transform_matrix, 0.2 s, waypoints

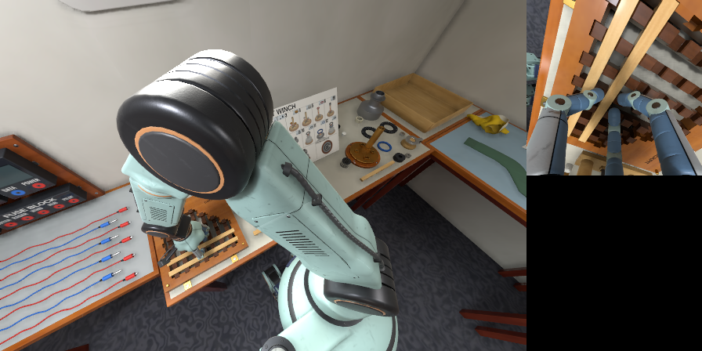R 267 304 38, -3 -3 -100, 100 -2 -3, 21, tips 0 -24 147, 10 8 146, -16 10 146. Base. Camera 34 176 693, 48 -27 -83, -48 -88 0
matrix: 0.021 0.999 -0.026 0.267 0.999 -0.022 -0.031 0.304 -0.031 -0.025 -0.999 0.038; gripper: 0.021; thumb: 0.000 -0.024 0.147; index: 0.010 0.008 0.146; middle: -0.016 0.010 0.146
base: 0.000 0.000 0.000

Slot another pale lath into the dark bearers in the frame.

matrix: 0.021 0.999 -0.026 0.267 0.999 -0.022 -0.031 0.304 -0.032 -0.025 -0.999 0.039; gripper: 0.023; thumb: 0.000 -0.022 0.147; index: 0.015 0.010 0.146; middle: -0.016 0.009 0.146
